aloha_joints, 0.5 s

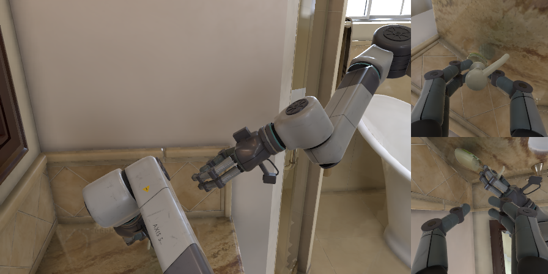R joints 105 4 -109 103 36 -58 5, 563 229 224, 70 43 -56, -51 86 2, 29, tips 0 -24 145, 12 22 146, -12 22 146. L joints 47 55 -38 95 91 -70 -81, 642 313 95, 30 -58 -76, 33 81 -49, 17, tips 0 16 144, 12 -19 146, -12 -17 146. Torso joints 311. Camera 115 732 619, 60 -68 -42, -75 -66 -1
[0.821, 0.962, -0.661, 1.654, 1.583, -1.219, -1.415, 0.14, 0.000, 0.016, 0.144, 0.012, -0.019, 0.146, -0.012, -0.017, 0.146, 1.834, 0.064, -1.908, 1.790, 0.626, -1.005, 0.091, 0.23, 0.000, -0.024, 0.145, 0.012, 0.022, 0.146, -0.012, 0.022, 0.146, 0.311]

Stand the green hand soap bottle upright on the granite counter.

[1.014, 0.866, -0.760, 1.583, 1.482, -1.480, -0.998, 0.02, 0.000, -0.008, 0.132, 0.012, 0.002, 0.138, -0.012, 0.001, 0.138, 1.834, 0.064, -1.908, 1.790, 0.626, -1.005, 0.092, 0.24, 0.000, -0.024, 0.145, 0.012, 0.023, 0.146, -0.012, 0.023, 0.146, 0.311]
